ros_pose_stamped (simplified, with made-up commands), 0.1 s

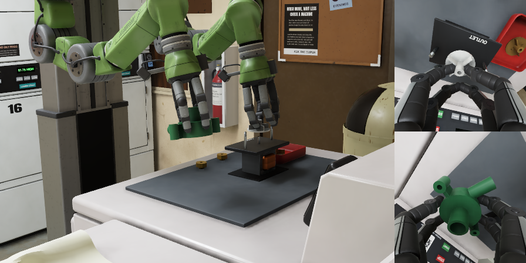R 565 -216 157, 29 -1 -96, -72 65 -23, 53, tips 18 -33 146, 18 35 146, -18 34 146, -18 -34 146. L 588 0 130, 23 3 -97, -31 95 -5, 7, tips 19 10 144, 18 -12 145, -18 -4 145, -18 4 145. Base. Camera 1282 -985 378, -66 72 -22, 74 68 -2
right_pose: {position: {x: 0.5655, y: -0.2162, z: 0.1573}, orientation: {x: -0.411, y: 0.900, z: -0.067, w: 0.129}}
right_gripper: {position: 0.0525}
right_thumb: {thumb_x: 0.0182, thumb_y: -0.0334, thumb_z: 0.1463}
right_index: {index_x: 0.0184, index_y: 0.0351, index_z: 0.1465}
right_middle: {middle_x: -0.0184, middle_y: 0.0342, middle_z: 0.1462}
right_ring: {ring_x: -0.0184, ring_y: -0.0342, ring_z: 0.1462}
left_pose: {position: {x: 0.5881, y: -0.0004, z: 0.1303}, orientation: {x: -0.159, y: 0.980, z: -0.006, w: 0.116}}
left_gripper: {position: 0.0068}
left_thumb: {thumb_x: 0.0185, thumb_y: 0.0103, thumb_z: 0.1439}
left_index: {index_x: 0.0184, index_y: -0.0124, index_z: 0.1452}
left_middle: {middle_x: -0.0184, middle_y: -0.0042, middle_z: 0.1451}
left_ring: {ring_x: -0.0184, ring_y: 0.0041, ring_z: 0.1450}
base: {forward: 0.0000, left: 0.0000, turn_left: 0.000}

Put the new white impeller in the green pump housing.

right_pose: {position: {x: 0.5650, y: -0.2163, z: 0.1577}, orientation: {x: -0.411, y: 0.900, z: -0.067, w: 0.129}}
right_gripper: {position: 0.0379}
right_thumb: {thumb_x: 0.0184, thumb_y: -0.0167, thumb_z: 0.1426}
right_index: {index_x: 0.0194, index_y: 0.0091, index_z: 0.1395}
right_middle: {middle_x: -0.0174, middle_y: 0.0091, middle_z: 0.1401}
right_ring: {ring_x: -0.0174, ring_y: -0.0092, ring_z: 0.1402}
left_pose: {position: {x: 0.5885, y: 0.0000, z: 0.1251}, orientation: {x: -0.159, y: 0.980, z: -0.006, w: 0.116}}
left_gripper: {position: 0.0000}
left_thumb: {thumb_x: 0.0185, thumb_y: -0.0287, thumb_z: 0.1138}
left_index: {index_x: 0.0184, index_y: 0.0416, index_z: 0.0907}
left_middle: {middle_x: -0.0184, middle_y: 0.0469, middle_z: 0.0862}
left_ring: {ring_x: -0.0184, ring_y: -0.0469, ring_z: 0.0862}
base: {forward: 0.0001, left: 0.0000, turn_left: 0.000}
